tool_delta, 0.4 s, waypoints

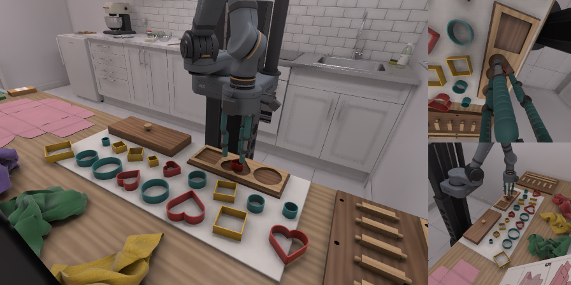R 81 365 573, 1 100 -2, -48 2 88, 47. Camera 437, 2 50 86, 100 -4 0

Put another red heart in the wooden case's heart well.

R578531488499500548516
